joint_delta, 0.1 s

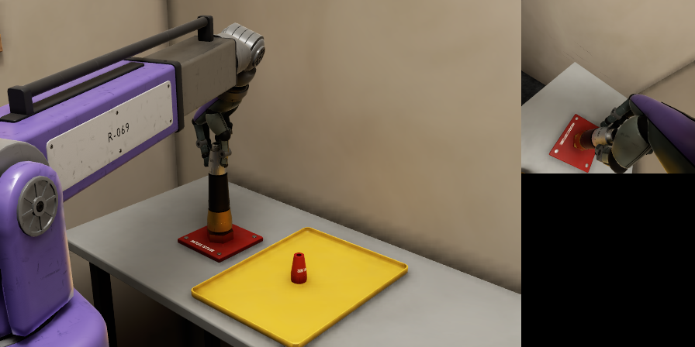R joints -30 90 177 22 -79 -63, 601 393 974, 0 -23 -97, -2 97 -23, 25, tips 14 24 122, 24 64 123, 5 65 123, -8 28 66, -16 31 57. Torso joints 700. Base. Camera -110 -682 1483, 56 73 -39, 79 -61 -1

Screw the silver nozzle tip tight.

R485500469408603817485t505529489i498484495m500486494r500500497l501500500 B500500500
